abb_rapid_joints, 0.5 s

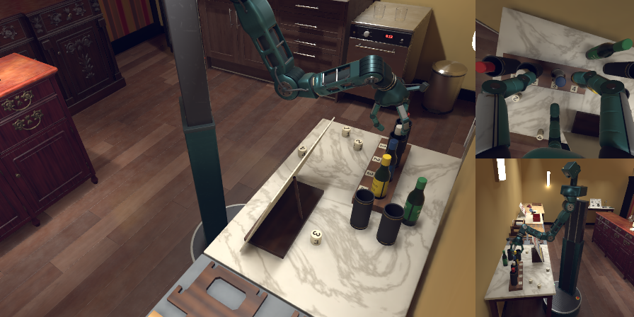R joints 42 22 97 40 -86 112, 502 -281 249, 25 -18 -95, -86 -50 -13, 71, tips 0 -44 152, 38 22 152, -38 22 153. Torso joints 830. Base. Camera -140 -1142 946, 10 76 -64, 98 -19 -7
MoveAbsJ [42.2,22.4,96.5,39.5,-86.2,112.0], vmax, fine, tool0;
g_MoveTo 71.1;
Set_thumb [0.0,-44.0,152.4];
Set_index [37.8,21.8,152.5];
Set_middle [-38.1,22.0,152.7];
Set_torso [830.1];
Set_base [0.0,0.0,0.0];

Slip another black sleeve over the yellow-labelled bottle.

MoveAbsJ [58.2,27.2,90.6,46.8,-101.2,97.1], vmax, fine, tool0;
g_MoveTo 79.0;
Set_thumb [0.0,-48.6,152.3];
Set_index [42.2,23.6,152.4];
Set_middle [-41.1,23.6,152.7];
Set_base [-0.1,0.0,0.0];
